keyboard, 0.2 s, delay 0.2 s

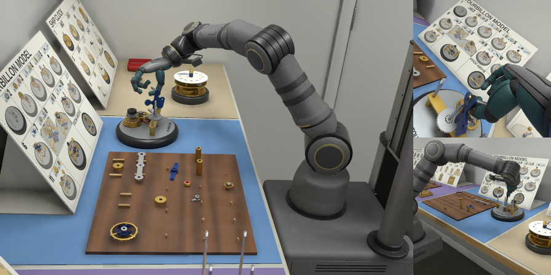R -135 512 1167, -20 93 -29, -91 -29 -30, 8, tips 14 25 90, 15 54 91, 5 37 63. Base. Camera 1477, 3 47 88, 100 -6 0

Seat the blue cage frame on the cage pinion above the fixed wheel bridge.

> r2 x1
